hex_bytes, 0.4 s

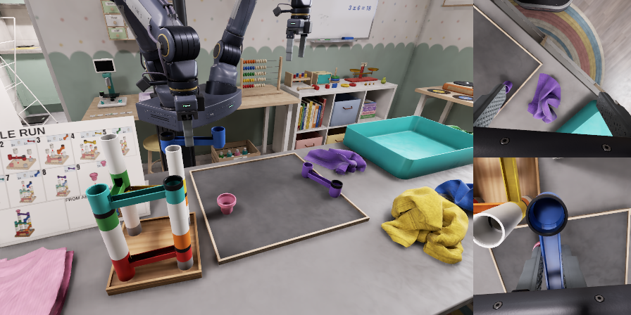R -122 271 564, 0 100 0, -26 0 97, 21. L 223 120 984, 0 100 0, 56 0 83, 110. Base. Camera 1298, 0 50 87, 100 -1 0

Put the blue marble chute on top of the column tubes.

8477456F28067FABA5DAC800800800800800800000800800800
